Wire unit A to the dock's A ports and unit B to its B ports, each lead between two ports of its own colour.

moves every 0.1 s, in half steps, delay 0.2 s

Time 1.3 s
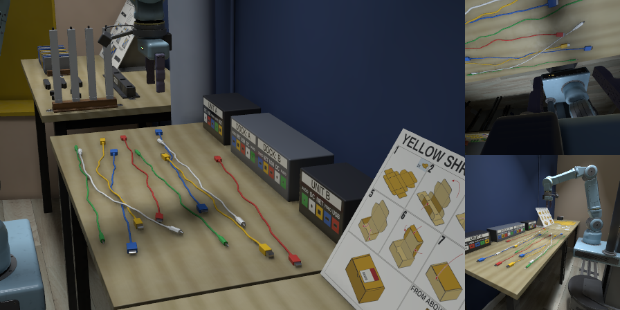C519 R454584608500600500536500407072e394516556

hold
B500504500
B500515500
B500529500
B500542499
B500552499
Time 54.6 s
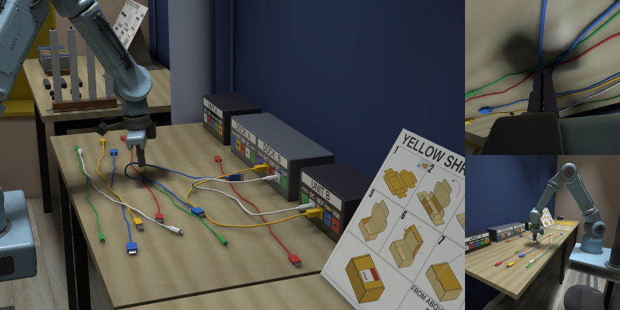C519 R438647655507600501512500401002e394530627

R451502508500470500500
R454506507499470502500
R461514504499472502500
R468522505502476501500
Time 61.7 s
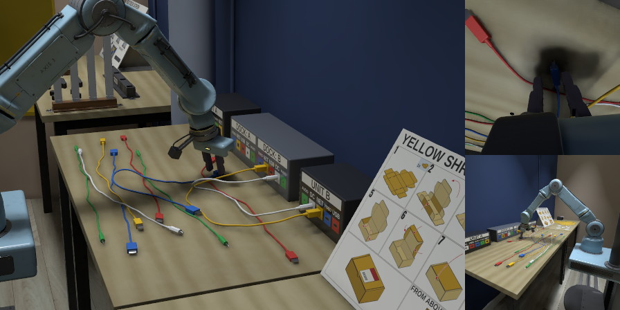C519 R483650660516597520578500437028e427546615

R490496508
hold
hold
hold
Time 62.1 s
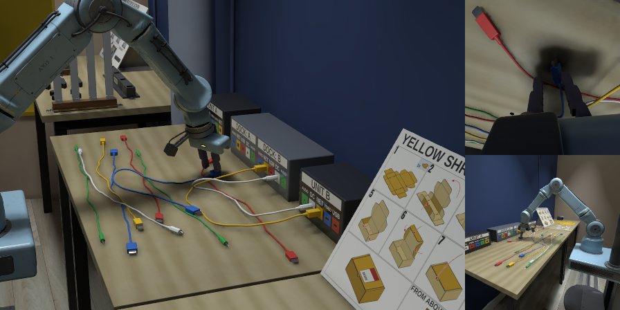C519 R481650662516597520578500437028e425545616

hold
R494500501500496500500
R491500503500492500500
R487500505500490500500
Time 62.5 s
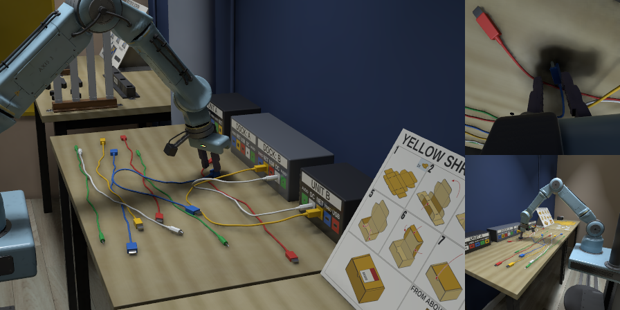C519 R481650662516597520579500439028e425544616

R488500506500490500500
R492500504
hold
hold
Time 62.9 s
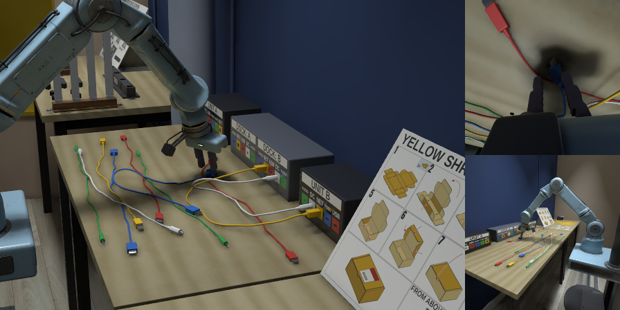C519 R479650663515597521582500443028e425544615

hold
hold
R509502497500492500500
R517504492500484500500
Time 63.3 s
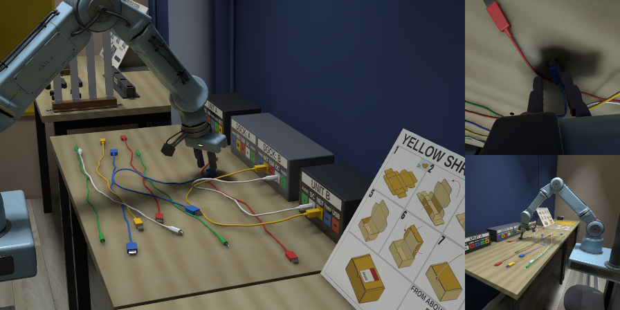C519 R479650663515597521583500444028e425544615

R521506490502482501500
R519506494502484501500
R512506496500490500500
hold
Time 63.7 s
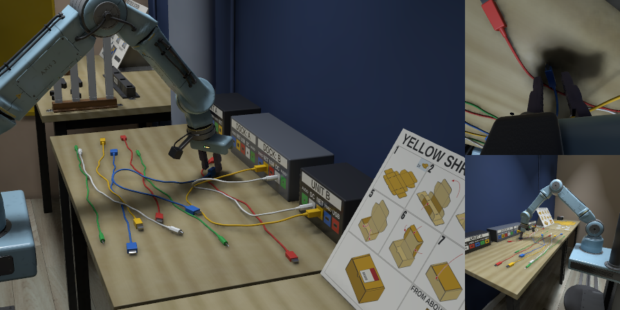C519 R483651661512597523588500453028e430547611

hold
R501498498500500500472
hold
hold
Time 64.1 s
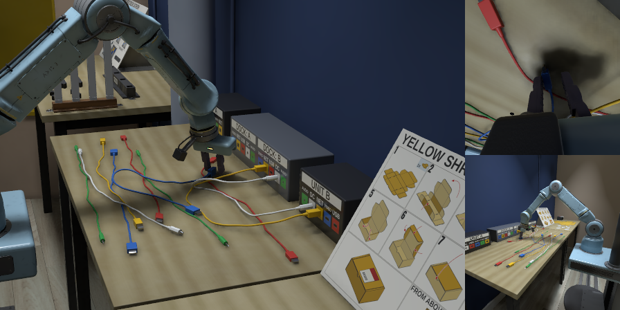C519 R483651661512597523589500455024e430547611

hold
hold
hold
hold
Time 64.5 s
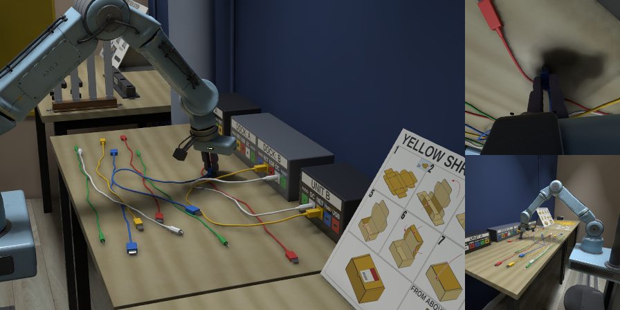C519 R483651661512597523589500455010e430547611

hold
R500500500496500492500
R502500501491500482500
R505500503487500474500
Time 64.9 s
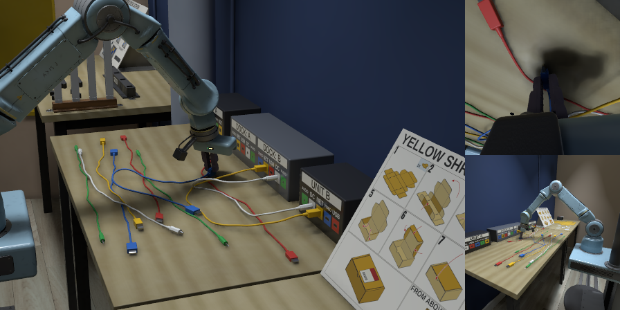C519 R483651661514597522589498455010e429547612

R513498502484500470500
R519498501483500469500
R519500501482500466500
R516502501482500466500
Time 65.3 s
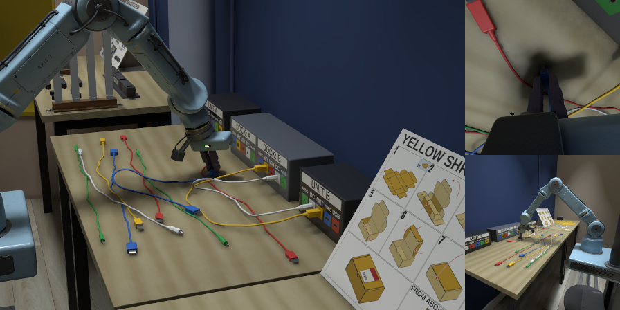C519 R486651661533593512586475456010e420545625

R511502502482500466500
R504504501482500466500
R499502504484500467500
R498502503486500471500
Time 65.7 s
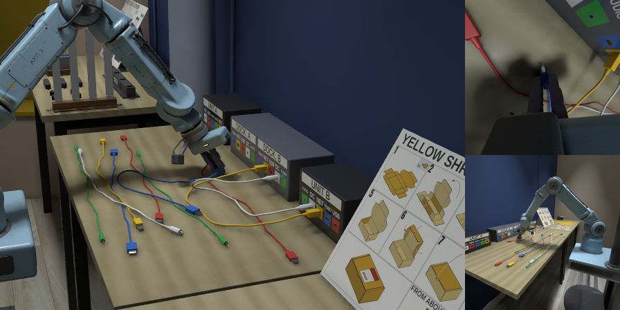C519 R488652661556583501577449461010e406550646

R499502502487500477520
R499500502491500484500
hold
hold
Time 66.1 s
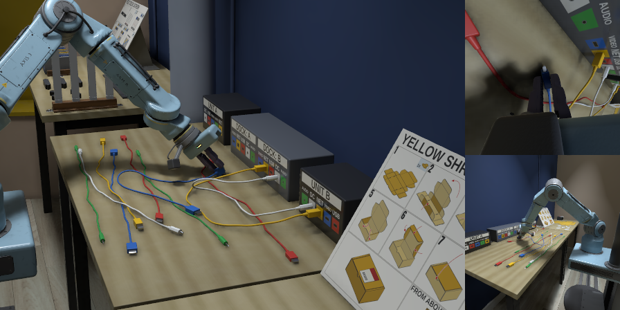C519 R488652662569572494567434466023e393560662

hold
R496496499
R490492500
R484488501503500507500
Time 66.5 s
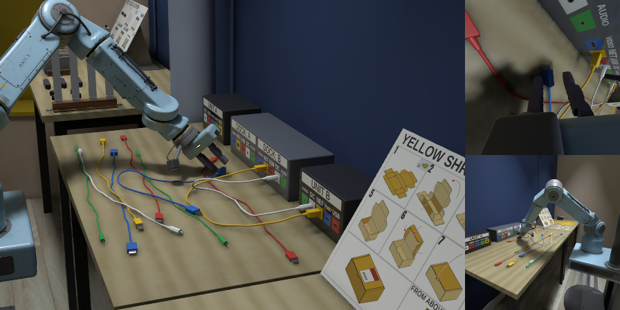C519 R487651662569572494566433466030e392560662

R484490501507500515500
R491492499511500522500
R496496502514500529500
R499496502516500533500
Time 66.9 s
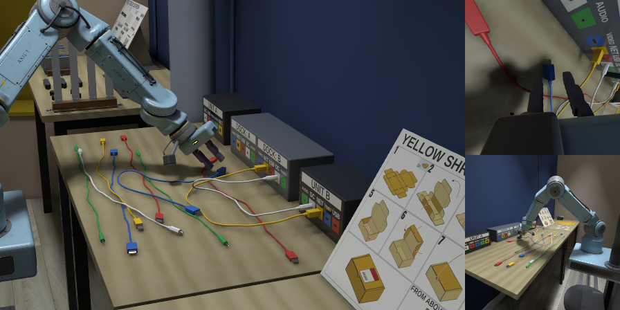C519 R484649662560580498574444463030e396552654

R499494502516500533500
R501494503517500531500
R501496503517500531500
R501496503516500533500
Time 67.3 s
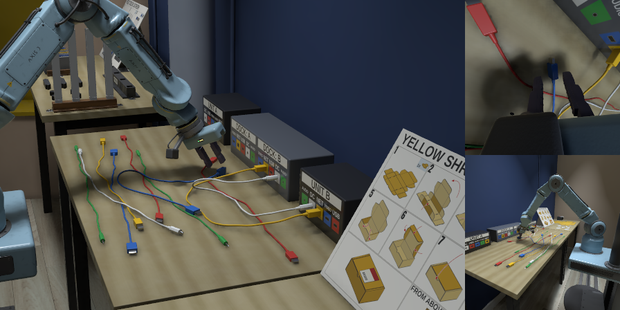C519 R484648663540591509584467457030e413544632

R499496502516500533500
R499498502519500532500
R499498502517500531500
R502498501511500520500
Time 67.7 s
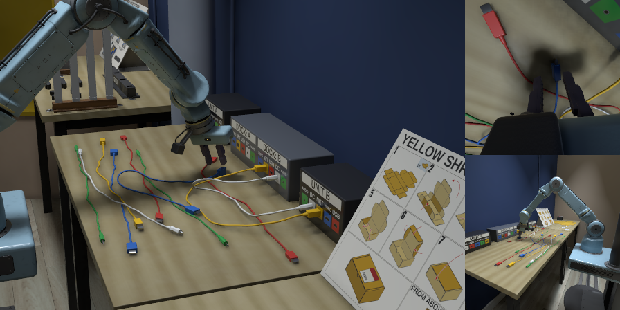C519 R484647663520596519589490455030e426545616

hold
hold
hold
hold
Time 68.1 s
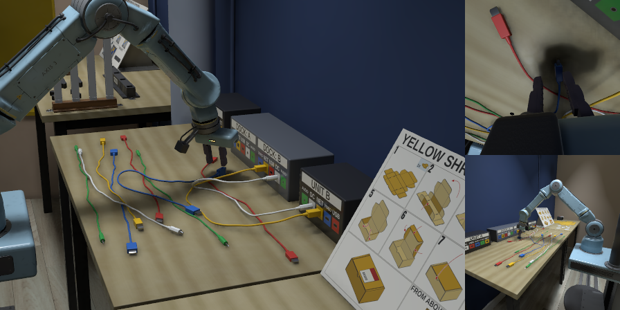C519 R484647663512597523589500455030e429546611

hold
R509504497500504500504
R520506492500506500508
R523512491500508500500
R518516495500508500500
R513516499500506500500
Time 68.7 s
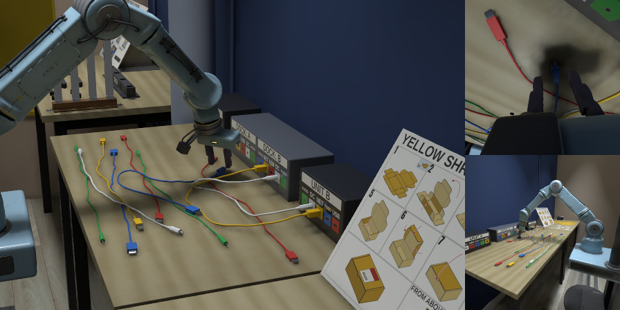C519 R487648662513597523587500451038e431548611

R507514500
R507506497
R506498495
R507494493
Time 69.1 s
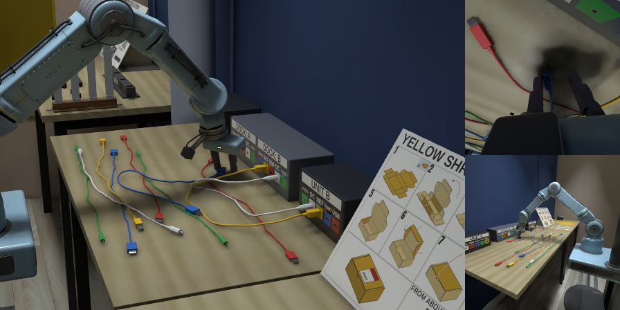C519 R489651662513597522586500449038e433550612

R506492495
R506494495
R506496495
R505498496
